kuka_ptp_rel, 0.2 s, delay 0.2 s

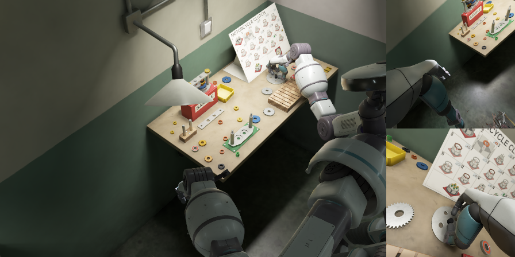R joints 53 12 30 81 10 -79 -25, 787 -559 11, 0 0 -100, 99 -13 0, 14, tips 24 34 133, 26 83 135, 9 54 93. L joints 69 105 -53 134 84 -58 26, 443 450 234, -25 4 -97, -95 17 25, 119, tips 22 14 152, 30 -130 154, 6 -130 154. Torso joints 477. Base. Camera -99 938 1428, 50 -46 -73, -73 -69 -6

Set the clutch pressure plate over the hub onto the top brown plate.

R: PTP_REL {A1 0.02, A2 0.01, A3 0.01, A4 -0.06, A5 0.01, A6 0.02, A7 -0.01}
R: GRIP(13.1)
R: SET_thumb({thumb_x 0.3, thumb_y 1.5, thumb_z 0.4})
L: PTP_REL {A1 0.00, A2 -0.04, A3 0.03, A4 0.00, A5 -0.02, A6 -0.06, A7 0.04}
